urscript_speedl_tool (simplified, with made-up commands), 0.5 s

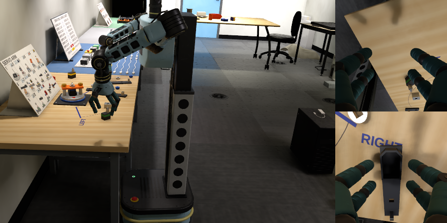R -355 622 2106, 0 100 0, -30 0 95, 48, tips 18 -32 131, 19 32 131, -19 32 131, -19 -32 131. L -230 538 1333, 4 98 17, -97 0 23, 54, tips 19 35 131, 19 -35 131, -19 -35 131, -19 35 131. Base. Camera 674, 2 37 93, 100 -6 0

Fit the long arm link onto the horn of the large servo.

right: speedl(in_tool([0.001, -0.001, 0.046, 0.00, 0.00, 0.00]), a=5)
right: rq_move(144)
right: set_thumb([0.000, 0.000, 0.000])
right: set_index([0.000, 0.000, 0.000])
right: set_middle([0.000, 0.000, 0.000])
right: set_ring([0.000, 0.000, 0.000])
left: speedl(in_tool([0.000, 0.001, 0.000, 0.00, 0.00, 0.00]), a=5)
left: rq_move(131)
left: set_thumb([0.000, 0.000, 0.000])
left: set_index([0.000, 0.000, 0.000])
left: set_middle([0.000, 0.000, 0.000])
left: set_ring([0.000, 0.000, 0.000])
set_base([0.000, 0.000, 0.000])
